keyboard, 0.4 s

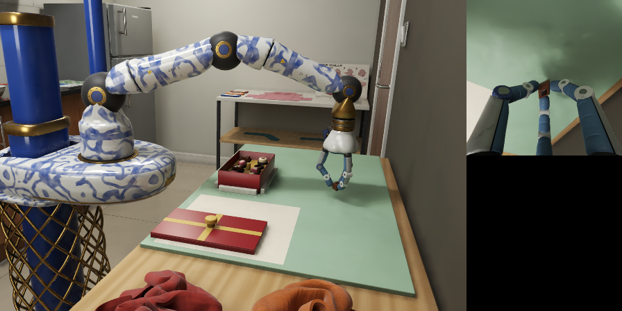R 292 363 971, 0 100 0, 95 0 -30, 21, tips 0 -18 146, 16 9 146, -16 10 147. Base. Camera 424, 1 29 96, 100 -2 0

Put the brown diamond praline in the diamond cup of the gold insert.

> a70 r30 w60 x15 index 1 0 0
